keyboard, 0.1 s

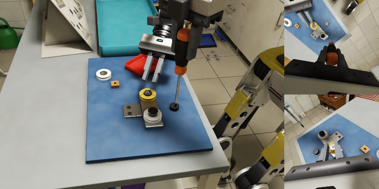R 33 443 590, -29 59 -76, -94 0 35, 18. L 90 272 462, 0 100 0, 70 0 -72, 29. Camera 530, 2 65 76, 100 -2 0

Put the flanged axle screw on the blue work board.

R> a1 f7 s3 x8 L> x10
